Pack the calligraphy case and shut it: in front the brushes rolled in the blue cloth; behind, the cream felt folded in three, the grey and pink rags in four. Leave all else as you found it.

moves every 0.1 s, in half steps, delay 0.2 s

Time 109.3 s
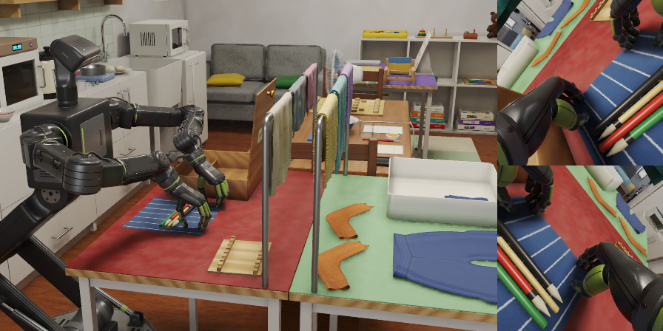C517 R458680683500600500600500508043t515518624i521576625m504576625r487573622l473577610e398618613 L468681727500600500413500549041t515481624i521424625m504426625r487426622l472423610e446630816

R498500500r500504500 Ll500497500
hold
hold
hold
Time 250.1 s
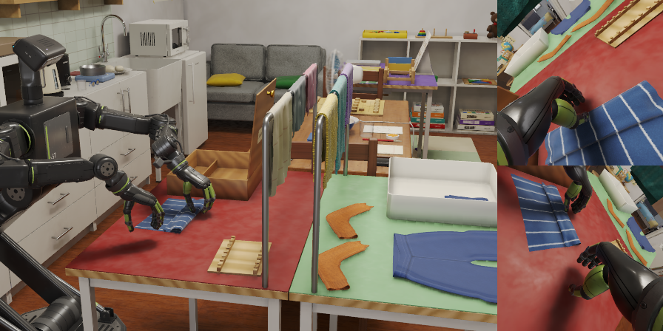C517 R426671658500600500589500546050t515514625i521579626m504580625r488580622l473582609e341615607 L460679706504600492403506525020t515470624i521435625m504434625r488434622l472432609e423633793

L485502506t500503500
L485500506
L485498506
L485498506t500500501
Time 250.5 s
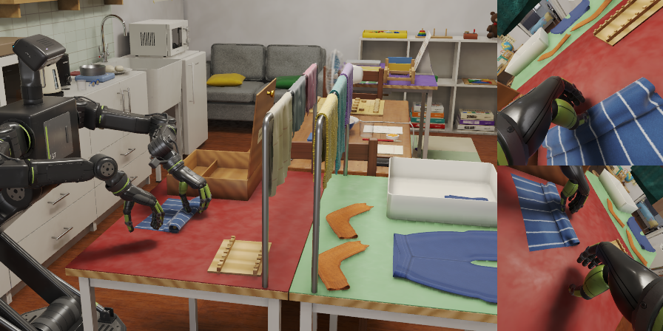C517 R426671658500600500589500546050t515514625i521579626m504580625r488580622l473582609e341615607 L456679706503600492403505525022t515472624i521435625m504434625r488434622l472432609e423634794

L485498506t500499500
L483498505
L483498505
L485498506
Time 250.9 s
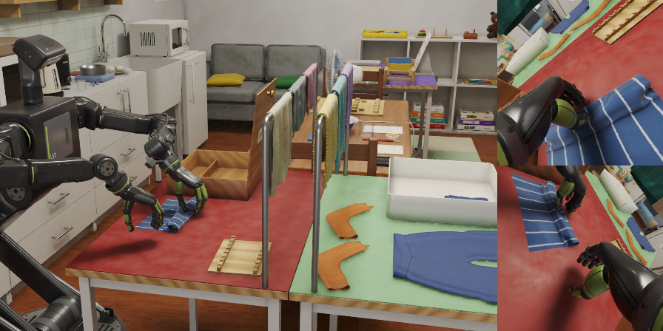C517 R426671658500600500589500546050t515514625i521579626m504580625r488580622l473582609e341615607 L453679707504600492403506525022t515472624i521435625m504434625r488434622l472432609e423634795

L485498506
L485498506t500501501
L485500504t500502501
L485500504
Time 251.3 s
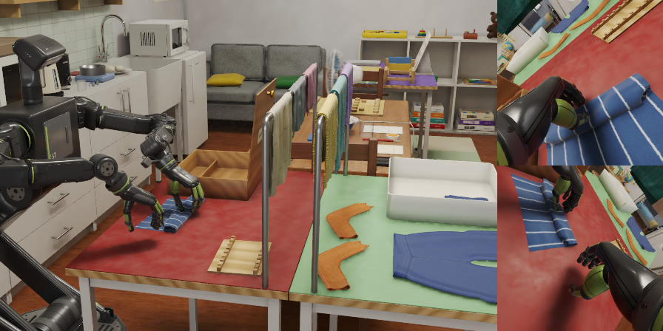C517 R426671658500600500589500546050t515514625i521579626m504580625r488580622l473582609e341615607 L450679708504600492403506525020t515470624i521435625m504434625r488434622l472432609e423635796

L483500503
Lt500502500
L497498504
hold
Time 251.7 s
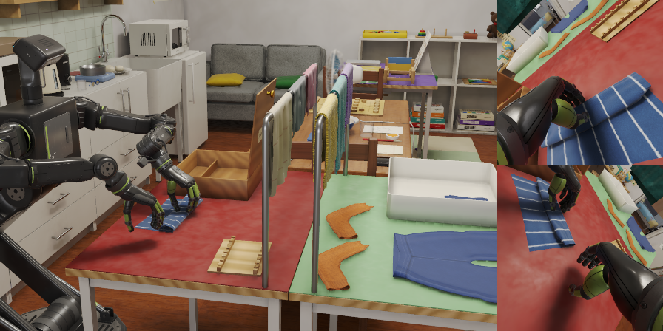C517 R426671658500600500589500546050t515514625i521579626m504580625r488580622l473582609e341615607 L447679708503600492403505525022t515472625i521435625m504434625r488434622l472432609e423635796

L498498502t500499500
hold
hold
hold
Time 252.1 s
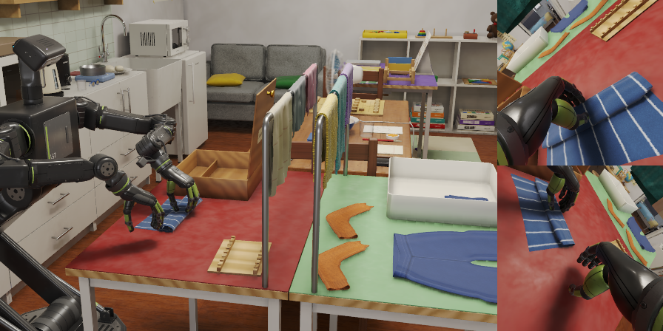C517 R426671658500600500589500546050t515514625i521579626m504580625r488580622l473582609e341615607 L447679708503600492403505525022t515472624i521435625m504434625r488434622l472432609e423635796

hold
L493498503503500507500
L488498502506500511500
L483498503507500507500
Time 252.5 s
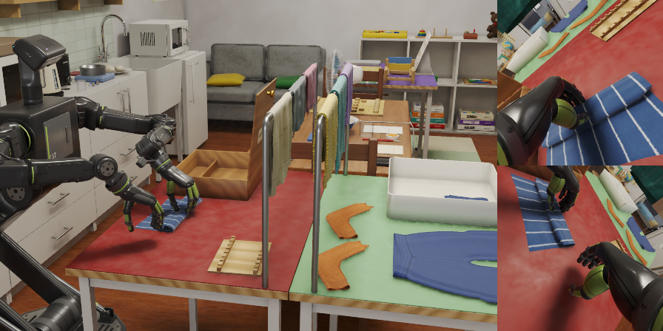C517 R426671658500600500589500546050t515514625i521579626m504580625r488580622l473582609e341615607 L447679709502600493403503525022t515471624i521435625m504434625r488434622l472432609e423635796

L483500505506500503500
L483502505504500501500
L483502505m500500501
L481502507
